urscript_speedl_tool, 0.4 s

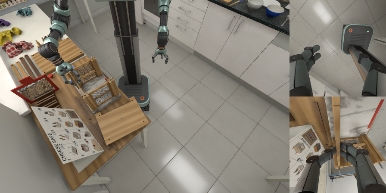R -458 733 541, 35 89 -30, 77 -8 64, 2, tips 0 -10 145, 12 10 147, -12 10 146. L 115 904 890, 0 100 -1, -100 0 -1, 90, tips 0 54 145, 12 -53 147, -12 -53 147. Base. Camera 1734, -2 86 51, 100 2 0

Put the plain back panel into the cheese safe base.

speedl(in_tool([0.000, 0.000, 0.000, 0.00, 0.00, 0.00]), a=5) # right
rq_move(229) # right
set_thumb([0.000, -0.036, 0.006]) # right
set_index([0.000, 0.032, 0.004]) # right
set_middle([0.000, 0.032, 0.004]) # right
speedl(in_tool([0.000, 0.000, 0.000, 0.00, 0.00, 0.00]), a=5) # left
rq_move(73) # left
set_thumb([0.000, 0.000, 0.000]) # left
set_index([0.000, 0.000, 0.000]) # left
set_middle([0.000, 0.000, 0.000]) # left
set_base([0.000, 0.000, 0.000])
